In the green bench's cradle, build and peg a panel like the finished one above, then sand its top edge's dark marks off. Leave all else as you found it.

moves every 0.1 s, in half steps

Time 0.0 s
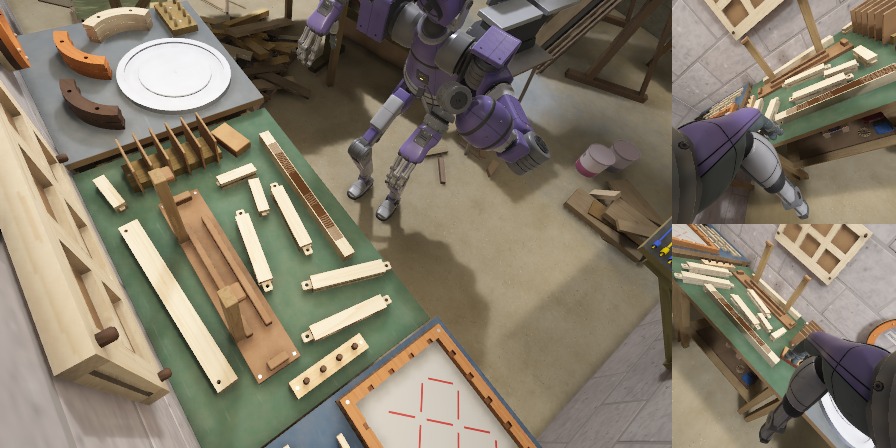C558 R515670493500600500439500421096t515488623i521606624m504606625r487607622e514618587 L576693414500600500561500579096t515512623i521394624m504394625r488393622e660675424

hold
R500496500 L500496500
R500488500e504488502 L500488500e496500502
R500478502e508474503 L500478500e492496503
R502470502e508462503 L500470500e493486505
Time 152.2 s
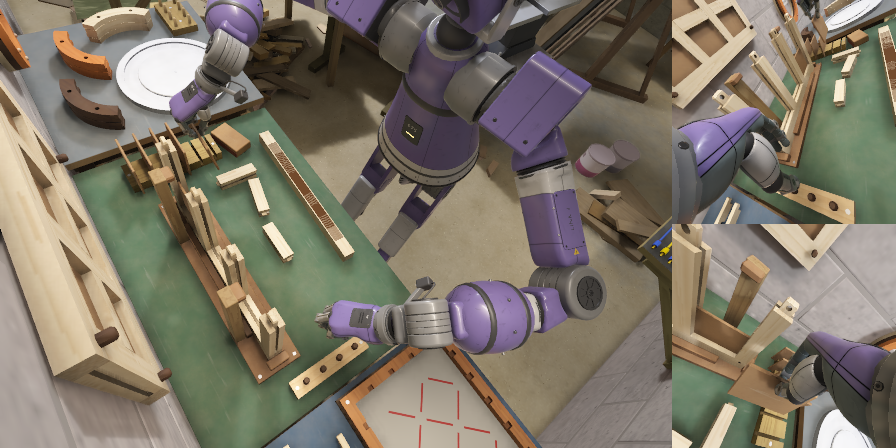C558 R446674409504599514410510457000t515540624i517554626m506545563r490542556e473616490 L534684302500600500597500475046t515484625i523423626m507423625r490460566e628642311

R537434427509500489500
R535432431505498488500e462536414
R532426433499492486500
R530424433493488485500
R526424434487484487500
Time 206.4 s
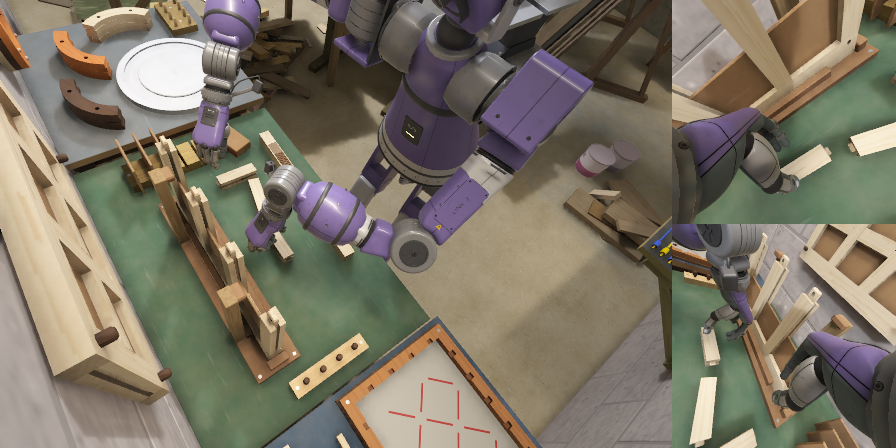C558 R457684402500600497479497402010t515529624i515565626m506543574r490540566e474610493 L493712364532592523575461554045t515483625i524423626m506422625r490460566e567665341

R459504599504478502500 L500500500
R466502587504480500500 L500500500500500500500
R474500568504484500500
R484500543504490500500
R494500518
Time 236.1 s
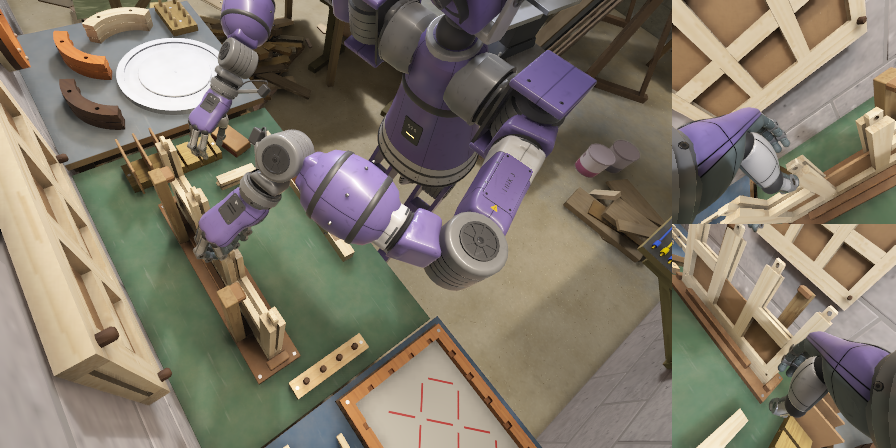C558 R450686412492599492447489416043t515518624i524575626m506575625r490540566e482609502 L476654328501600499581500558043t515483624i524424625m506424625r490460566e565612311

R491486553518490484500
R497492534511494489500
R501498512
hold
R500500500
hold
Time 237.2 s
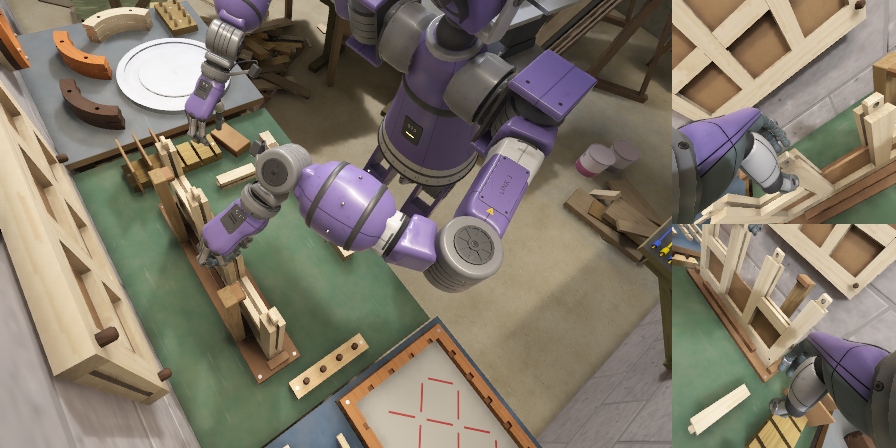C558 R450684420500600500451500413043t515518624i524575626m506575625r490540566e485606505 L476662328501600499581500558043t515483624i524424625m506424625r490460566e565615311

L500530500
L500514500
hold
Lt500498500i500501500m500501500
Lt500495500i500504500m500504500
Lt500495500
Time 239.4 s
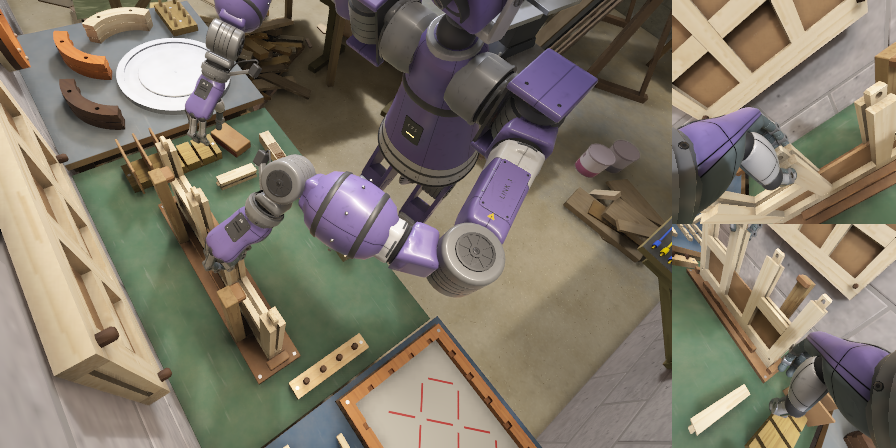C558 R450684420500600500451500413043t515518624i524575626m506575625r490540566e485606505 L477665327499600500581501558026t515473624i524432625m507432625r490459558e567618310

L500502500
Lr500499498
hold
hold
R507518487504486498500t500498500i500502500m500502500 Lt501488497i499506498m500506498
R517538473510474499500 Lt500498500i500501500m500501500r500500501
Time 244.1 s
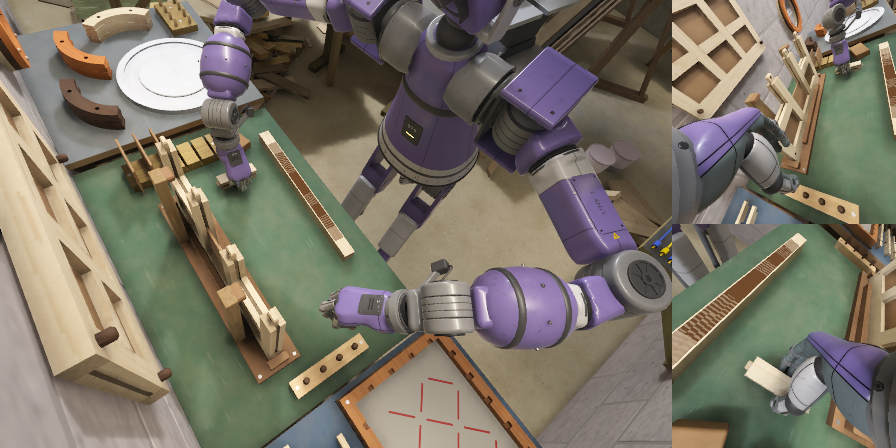C558 R463722418478592533551539424036t515522625i524572626m506573625r490540566e467625478 L534667302500600500597500475044t515483624i524424625m506424625r490460566e630617304

Rt500504500i500495500m500495500
Rt500504500i500494500m500495500
Rt500505500i500494500m500495500
Rt500502500i500499500m500499500
Rt501509498i499497499m500497499r500500499
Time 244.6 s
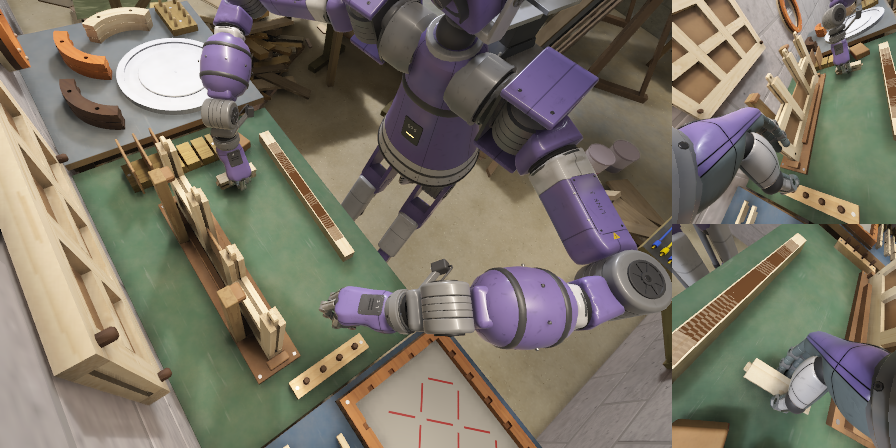C558 R463722418478592533551539424030t515523625i524568626m506568626r490540566e467625478 L534667302500600500597500475044t515483624i524424625m506424625r490460566e630617304

Rt502516496i499495498m500495498r500500497
Rt502519495i499492498m500492497
Ri499492498r500500497
Rt501518495i499490497m499490496r500500497
hold
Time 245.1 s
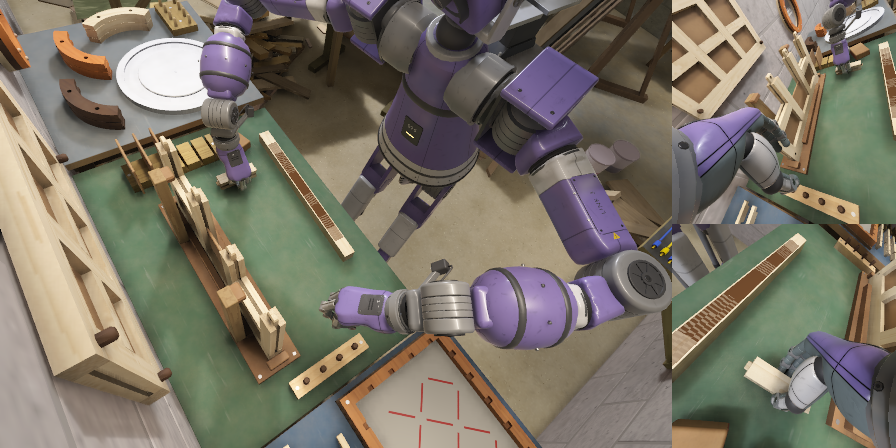C558 R463722418478592533551539424028t515525624i524567625m506568625r490540561e467625478 L534667302500600500597500475044t515483624i524424625m506424625r490460566e630617304

Rr500500497
R500496500
R500474498498502502500i499491498m500491497r500501497
R500446496494504501500
R505422486486512499500
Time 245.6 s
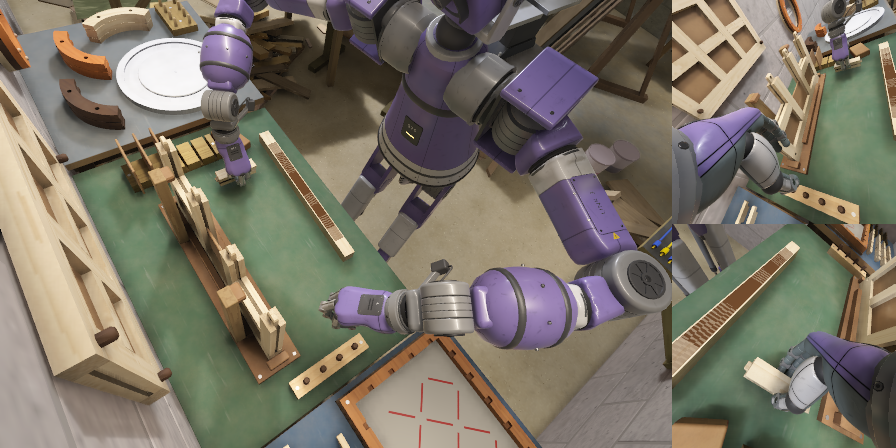C558 R463714417479593530549537421028t515525624i524567625m507568625r490541557e468623480 L534667302500600500597500475044t515483624i524424625m506424625r490460566e630617304

R508408477478520496500t502518495r500501498
R509404467476522494500
R508402459474524494500
R506404452474524494500
R506408452476522496500
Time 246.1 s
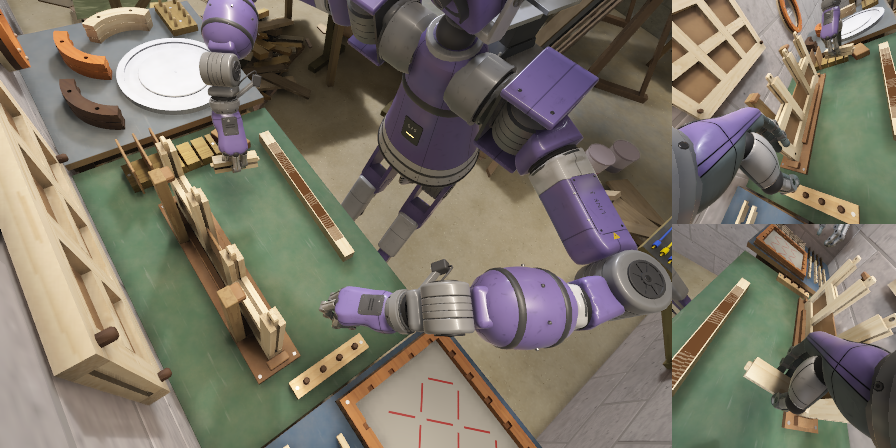C558 R466689406488599512532515406028t515525624i524567625m507568625r490542556e472614490 L534667302500600500597500475044t515483624i524424625m506424625r490460566e630617304

R503406446474522496500
R499410442474524496500
R496414435474524498500
R494422433474524500500
R489426429472524501500
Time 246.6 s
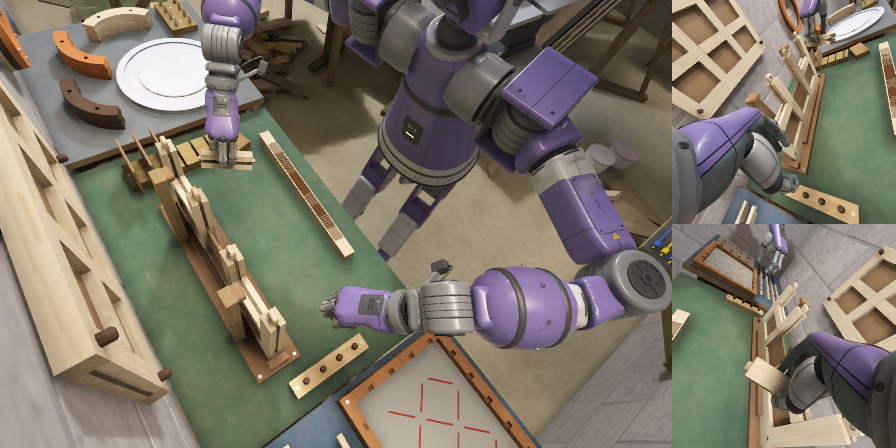C558 R465666388490599490511492401028t515525624i524567625m507568625r490542556e472611490 L534667302500600500597500475044t515483624i524424625m506424625r490460566e630617304

R487432426472524501500
R485440426472524503500
R483448428472524503500e479500464
R485454428471526505500e478504460
R486460432471526505500 Le500492500
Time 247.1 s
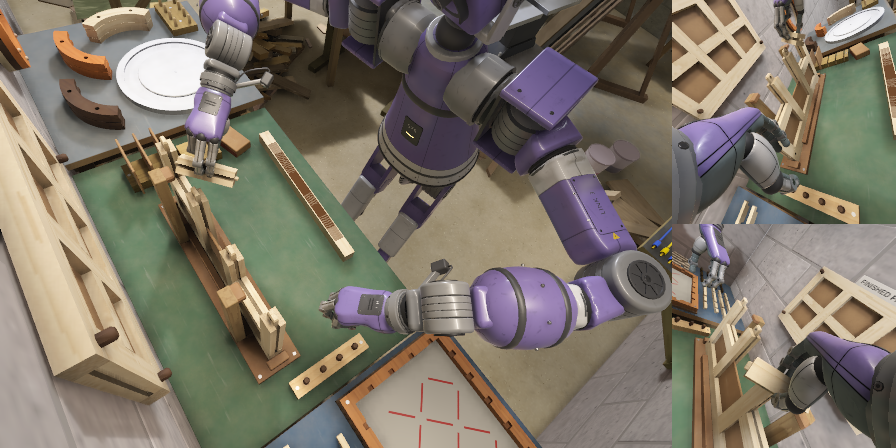C558 R461651368482593469489466407028t515526624i524567625m507568625r490542556e467612481 L534667302500600500597500475044t515483624i524424625m506424625r490460566e630617304

R490468437471524505500
R489472441471524507500
R495482447473524508500
R499484450471526507500
R502490458471526507500
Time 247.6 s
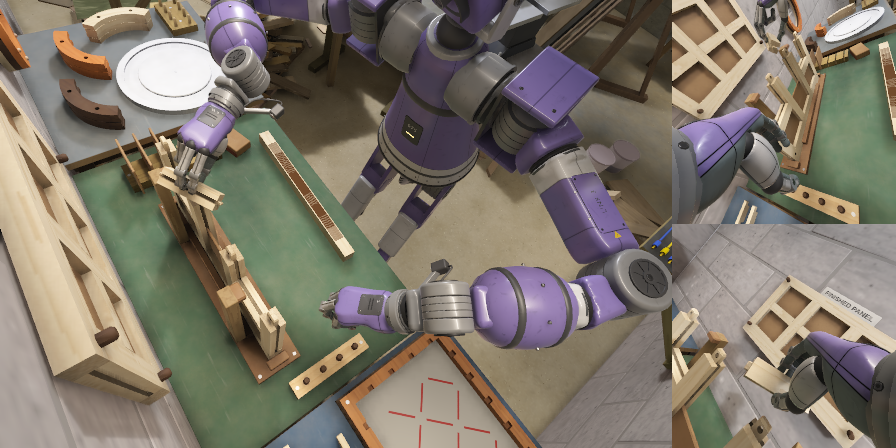C558 R459644352467581451472443423028t515526624i524567625m507568625r490542556e463620469 L534667302500600500597500475044t515483624i524424625m506424625r490460566e630616304

R507494467473526508500
R513498473473524510500
R516502477471524509500
R520508484471524509500
R523510488473524510500t503518495m499490496r500501500
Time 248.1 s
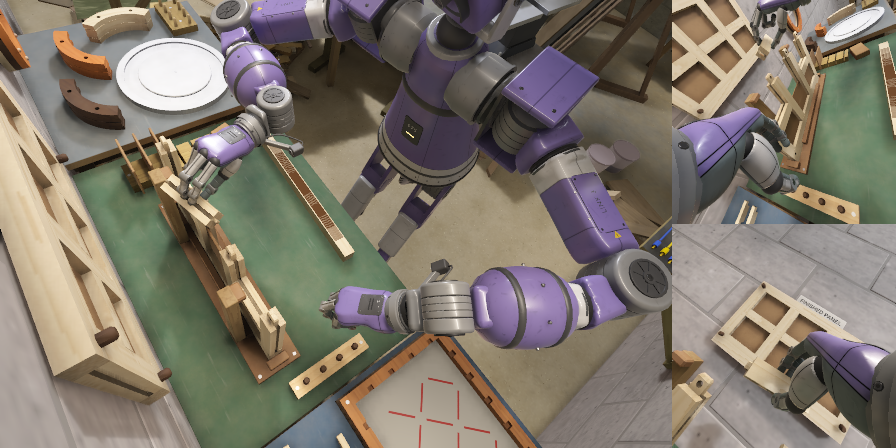C558 R462644346450564442462423449027t515526624i524567625m507568625r490542556e464636457 L534667302500600500597500475044t515483624i524424625m506424625r490460566e630616304

R525514490473524508500
R525518494473524508500
R528522499473524508500
R528526499471524507500
R520530498475522508500e534552461
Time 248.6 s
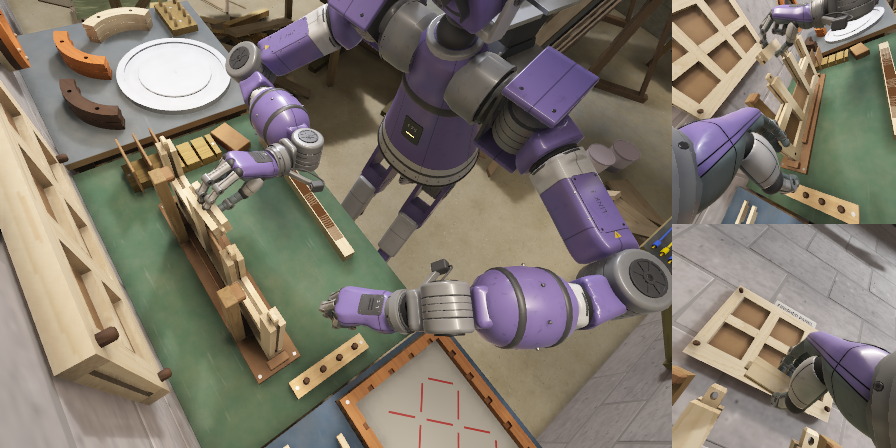C558 R469649344433545441459411479027t516526624i524567625m506568625r490543556e473653446 L534667302500600500597500475044t515483624i524424625m506424625r490460566e630616304

R512530499479518506500e529538469
R506518499487510505500
R502506500496504502500
hold
hold
hold
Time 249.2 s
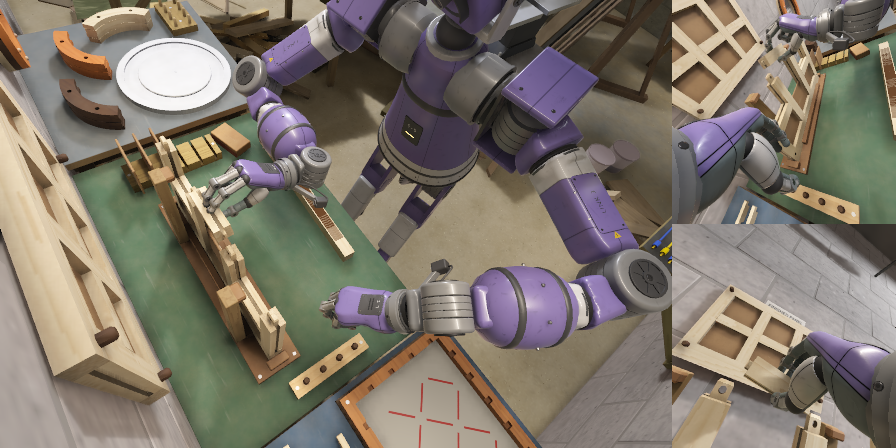C558 R470652345428539443460409489027t516526624i524567625m506568625r490543556e477659441 L534667302500600500597500475044t515483624i524424625m506424625r490460566e630616304

R500514500497500506500
R500528500495500510500t501517495m500491497
R500532500495500510500
R498524502497500508500
R498516504
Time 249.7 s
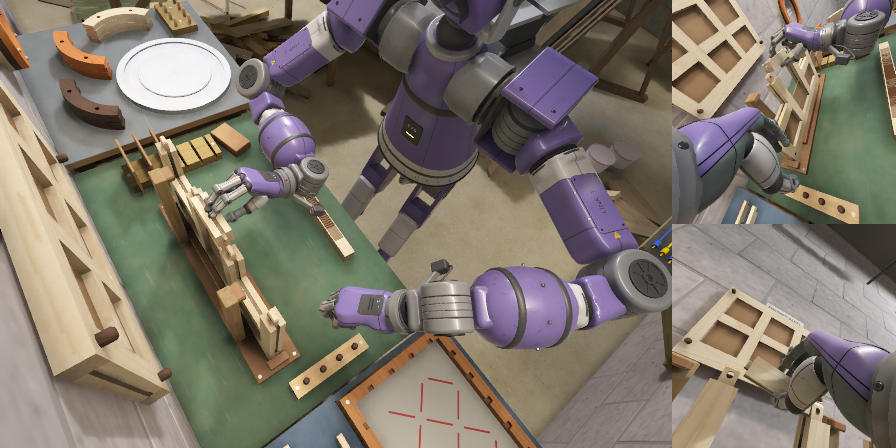C558 R469658345426533442466406491027t516526624i524567625m506568625r490543556e479661442 L534667302500600500597500475044t515483624i524424625m506424625r490460566e630616304

R495506506
hold
hold
R500500502
hold
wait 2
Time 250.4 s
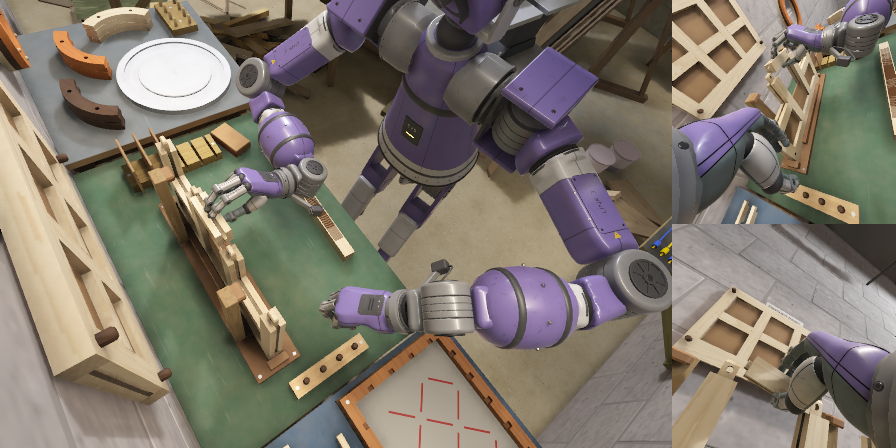C558 R469658345426532441466406491027t516526624i524567625m506568625r490543556e479661443 L534667302500600500597500475044t515483624i524424625m506424625r490460566e630616304

R500504500506500505500
R500508498513500509500
R500510498517500512500t500517495
R500510498515500511500
Re494494497
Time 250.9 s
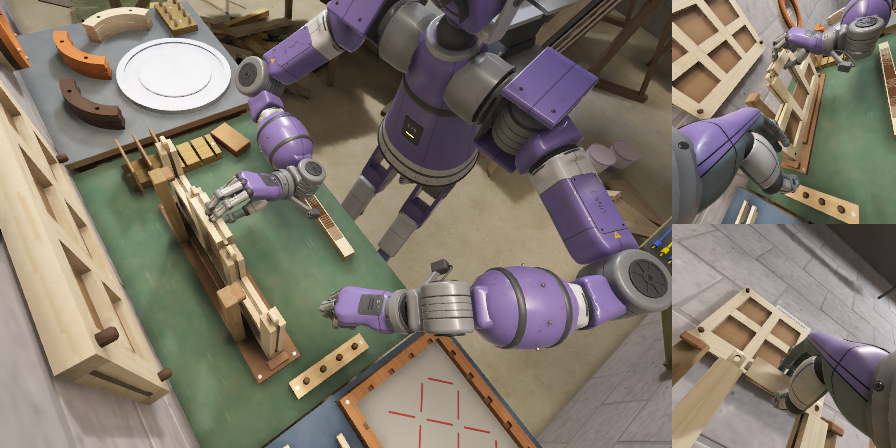C558 R469661345423532445474405481027t515526624i524567625m506568625r490543556e478660444 L534667302500600500597500475044t515483624i524424625m506424625r490460566e630616304

R500502500504500502500
hold
hold
R502504500496502502500
R502508498494504501500
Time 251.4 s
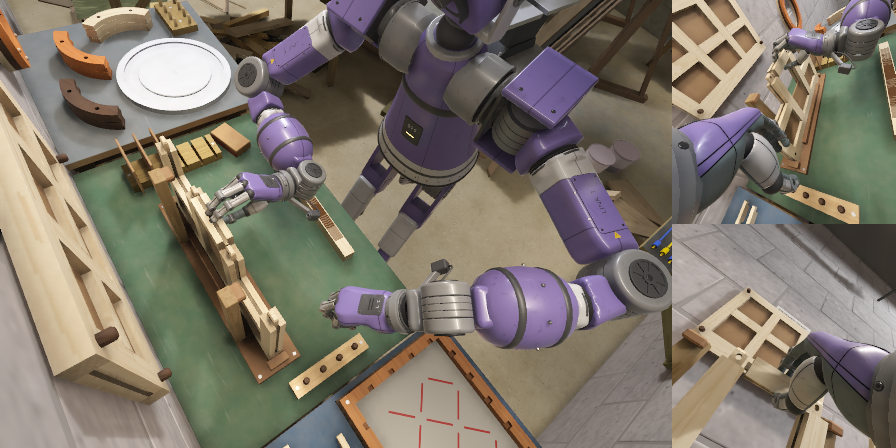C558 R469661345422531446475405482027t515526624i524567625m506568625r490543556e478660443 L534667302500600500597500475044t515483624i524424625m506424625r490460566e630616304

R502518498
R502524498498500500500
R500522500
hold
hold
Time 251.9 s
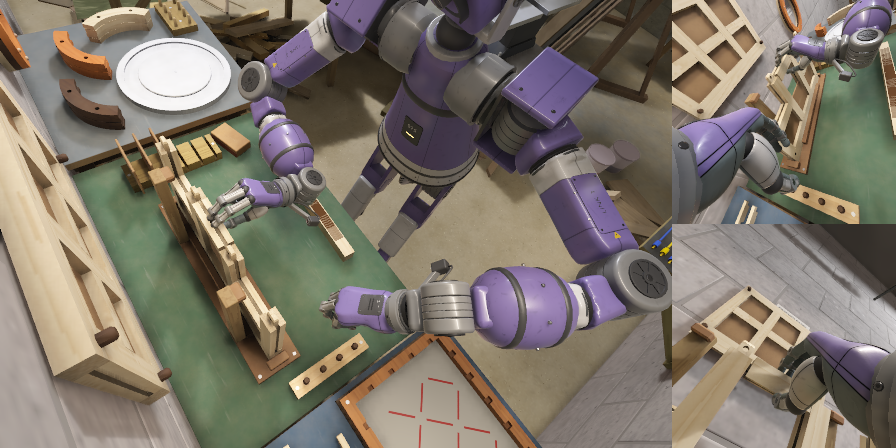C558 R469665345422530446475405483027t514526624i524567625m506568625r490543556e480662442 L534667302500600500597500475044t515483624i524424625m506424625r490460566e630616304

hold
R500526500t503517496
R502554500
R502570500e517516494
R500572502
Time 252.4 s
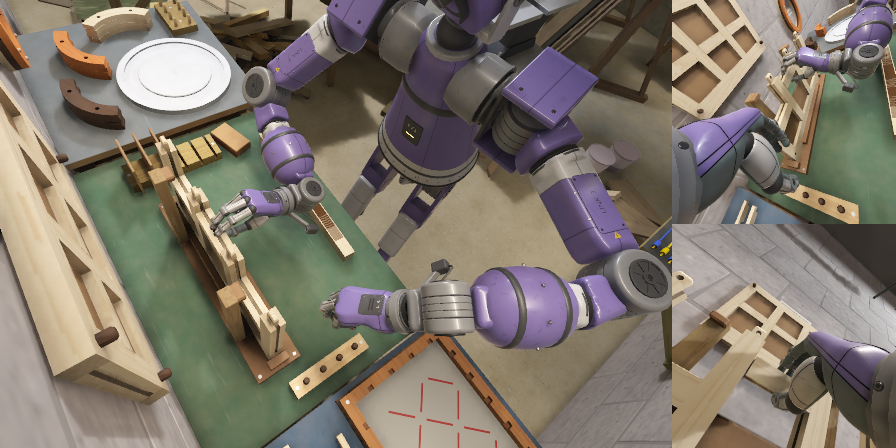C558 R469676345422530446475405483027t515526624i524567626m507568625r490543556e482665442 L534667302500600500597500475044t515483624i524424625m506424625r490460566e630616304

R500568502500498500500
R500560500
R500536500
hold
hold
hold
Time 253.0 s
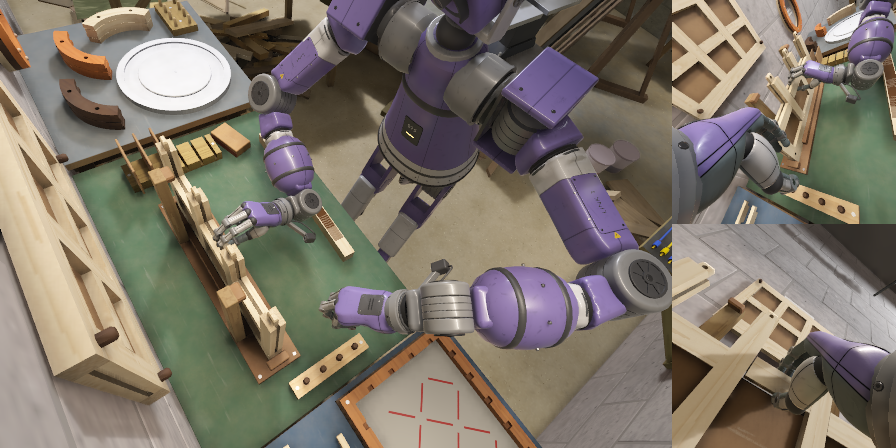C558 R469686345422530445475405483027t515526624i524567626m506568625r490543556e486668441 L534667302500600500597500475044t515483624i524424625m506424625r490460566e630616304

R500508500
R500518500
R500524500
R500522500i498490497
R500512500
